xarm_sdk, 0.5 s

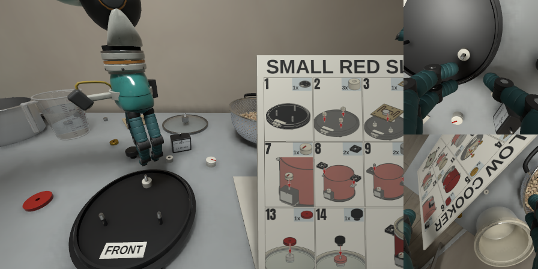R 439 -375 300, 0 0 -100, 71 71 0, 126, tips 0 -75 146, 12 74 147, -12 74 147. L 456 114 94, -3 -2 -100, 79 61 -4, 29, tips 0 24 146, 12 -22 147, -12 -22 147. Base. Head 0 29. Camera 198 0 274, 88 0 -48, 0 -100 0
right.set_servo_cartesian([439.5, -374.7, 299.9, -179.8, -0.1, 134.8])
right.set_gripper_position(850)
right.move_thumb(0.0, -74.9, 145.6)
right.move_index(11.5, 73.6, 146.7)
right.move_middle(-11.5, 73.6, 146.7)
left.set_servo_cartesian([455.7, 113.9, 94.3, -177.9, -0.3, 127.7])
left.set_gripper_position(194)
left.move_thumb(0.0, 23.5, 145.6)
left.move_index(11.5, -22.3, 146.7)
left.move_middle(-11.5, -22.4, 146.7)
base.move(0.0, 0.0, 0.0)
head.move(-0.1, 28.9)

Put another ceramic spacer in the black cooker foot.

right.set_servo_cartesian([440.2, -374.9, 299.7, -179.8, -0.1, 134.9])
left.set_servo_cartesian([541.4, 89.5, 73.0, -178.0, 0.0, 151.5])
left.set_gripper_position(202)
left.move_thumb(0.0, 23.9, 145.4)
left.move_index(11.5, -22.1, 146.6)
left.move_middle(-11.5, -22.9, 146.6)
base.move(-0.1, 0.2, 0.0)
